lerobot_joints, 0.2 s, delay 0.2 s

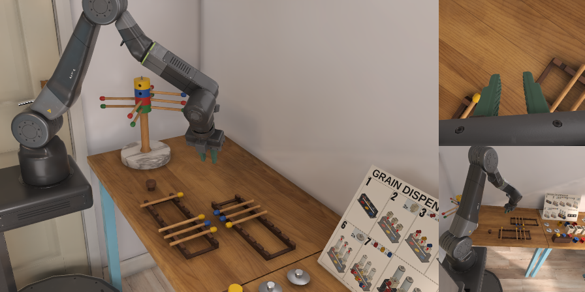R joints 34 40 83 29 54 -90, 511 -265 155, 31 27 -91, 64 -77 -1, 26. Torso joints 484. Camera -113 -1326 800, 48 76 -44, 85 -52 2
{"j1.pos": 33.9, "j2.pos": 40.3, "j3.pos": 82.8, "j4.pos": 29.2, "j5.pos": 53.9, "j6.pos": -90.5, "grip.pos": 24, "t1.pos": 483.9}

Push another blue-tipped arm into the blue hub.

{"j1.pos": 39.9, "j2.pos": 48.4, "j3.pos": 81.0, "j4.pos": 30.3, "j5.pos": 40.0, "j6.pos": -75.4, "grip.pos": 24, "t1.pos": 483.9}
